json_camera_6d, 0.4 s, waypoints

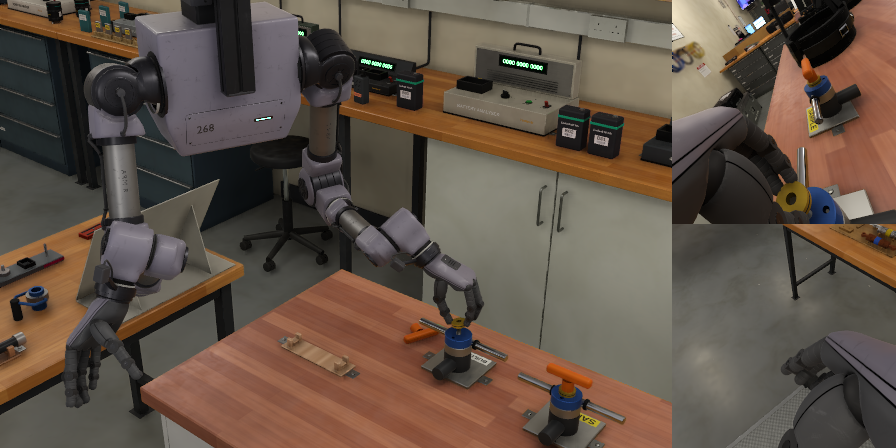R -363 253 1344, 36 91 -22, -88 40 24, 96, tips 15 -12 123, 26 105 124, 5 106 125, -16 106 122, -40 102 103. L 259 198 1798, 16 94 31, -89 1 46, 23, tips 16 -24 124, 22 -63 126, 5 -62 125, -12 -56 122, -30 -57 109. Base. Camera 2024, -2 -90 -44
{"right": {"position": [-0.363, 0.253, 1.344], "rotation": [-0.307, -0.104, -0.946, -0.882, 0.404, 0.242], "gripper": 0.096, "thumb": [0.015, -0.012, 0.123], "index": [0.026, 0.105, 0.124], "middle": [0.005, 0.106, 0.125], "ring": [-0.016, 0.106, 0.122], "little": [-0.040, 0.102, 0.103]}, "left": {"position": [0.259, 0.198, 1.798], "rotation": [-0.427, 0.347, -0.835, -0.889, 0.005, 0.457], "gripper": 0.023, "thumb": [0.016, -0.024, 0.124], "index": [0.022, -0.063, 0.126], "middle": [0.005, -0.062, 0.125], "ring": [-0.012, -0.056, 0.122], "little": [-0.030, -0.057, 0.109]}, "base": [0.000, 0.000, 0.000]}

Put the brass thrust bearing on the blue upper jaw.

{"right": {"position": [-0.363, 0.253, 1.344], "rotation": [-0.305, -0.101, -0.947, -0.884, 0.400, 0.242], "gripper": 0.096, "thumb": [0.015, -0.012, 0.123], "index": [0.026, 0.105, 0.124], "middle": [0.005, 0.106, 0.125], "ring": [-0.016, 0.106, 0.122], "little": [-0.040, 0.102, 0.103]}, "left": {"position": [0.260, 0.209, 1.801], "rotation": [-0.421, 0.393, -0.818, -0.907, -0.155, 0.392], "gripper": 0.009, "thumb": [0.016, -0.037, 0.121], "index": [0.021, -0.055, 0.123], "middle": [0.005, -0.057, 0.124], "ring": [-0.011, -0.056, 0.122], "little": [-0.031, -0.058, 0.109]}, "base": [0.000, 0.000, 0.000]}
